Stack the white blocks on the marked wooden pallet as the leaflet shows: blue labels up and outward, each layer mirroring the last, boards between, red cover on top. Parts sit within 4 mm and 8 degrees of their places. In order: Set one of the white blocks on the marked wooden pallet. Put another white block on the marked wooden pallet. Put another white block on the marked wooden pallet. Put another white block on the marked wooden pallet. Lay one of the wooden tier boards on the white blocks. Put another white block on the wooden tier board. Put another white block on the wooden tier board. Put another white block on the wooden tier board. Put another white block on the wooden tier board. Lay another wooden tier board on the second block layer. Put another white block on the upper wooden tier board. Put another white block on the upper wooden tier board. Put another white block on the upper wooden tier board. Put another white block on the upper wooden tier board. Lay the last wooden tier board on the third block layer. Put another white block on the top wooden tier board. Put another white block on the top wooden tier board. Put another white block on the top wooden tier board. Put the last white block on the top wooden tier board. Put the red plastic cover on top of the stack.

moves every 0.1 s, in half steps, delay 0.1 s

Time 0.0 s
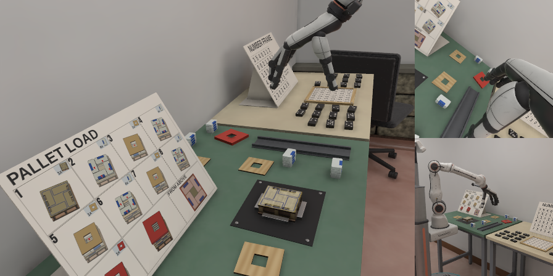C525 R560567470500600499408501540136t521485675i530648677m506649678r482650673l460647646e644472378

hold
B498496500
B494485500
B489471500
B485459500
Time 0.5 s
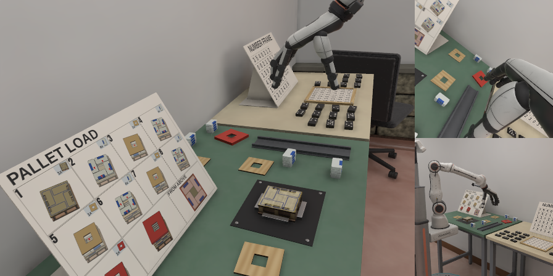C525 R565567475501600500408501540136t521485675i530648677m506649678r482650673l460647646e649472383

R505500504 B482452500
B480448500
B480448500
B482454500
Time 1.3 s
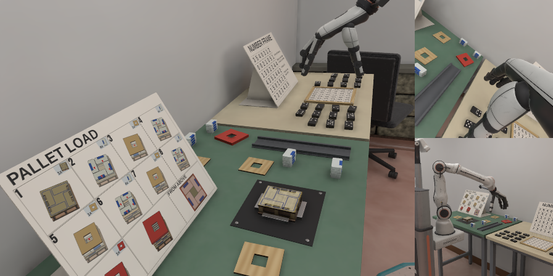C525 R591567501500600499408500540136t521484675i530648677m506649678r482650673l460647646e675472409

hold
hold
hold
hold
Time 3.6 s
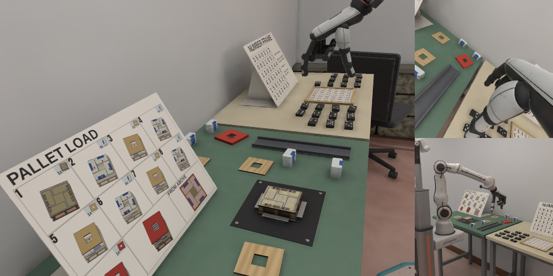C525 R583567501501600502409500540075t522499679i522628678m509562606r486557594l470555585e672472413

R389502504513500498500t499503498i499487500
R383506502514498496500t500508500i500488500
R384510500516498497500t500511500i500488500
R387516497515500499500t500512500i500488500
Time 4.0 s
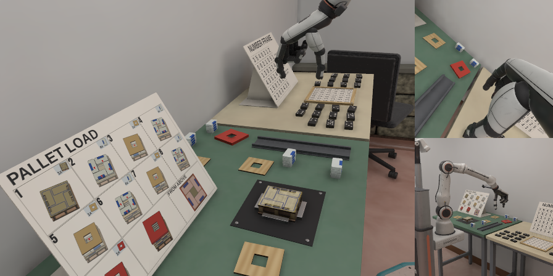C525 R556568502507599512408501540058t521507677i522611678m509562606r486557594l470555585e660473423

R387520495515500499500t500510500i500495500
R387526495515498499500t500511500i500495500
R388532493515498499500t500511500i500497500
R384538491517498500500t500511500
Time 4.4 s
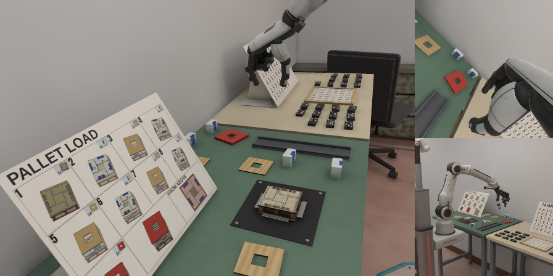C525 R534573502509597521408500540042t521519677i522604678m509562606r486557594l470555585e643479430

R385542490518498498500t500511500
R386548488518498498500t500506499i500491499m500500499r500500499l501500499
R386554488518500498500t500501500i500499500m499500500r500501500l501500500
R386558486520500498500t500502500i500498500
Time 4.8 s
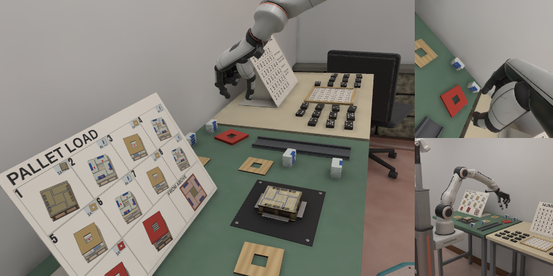C525 R509583500513594532408499539028t521531676i522598678m509562605r486557593l470555585e621491434

R389562485520498498500i499504500m500500501r500500501
R396564483518498498500t500502500i499502500
R406564484518498498500
R424556488515498499500
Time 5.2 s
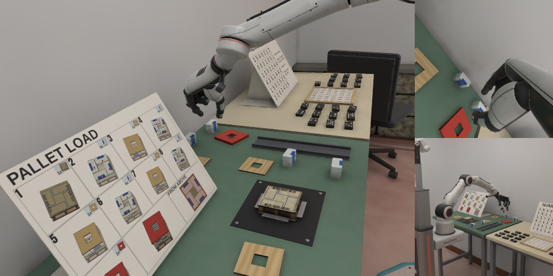C525 R485597496517589543408499539028t521532677i521601678m509562606r486557594l470555585e601512433

R444544491512498502500
R463528496509498503500
R479516499506500502500
R491506501
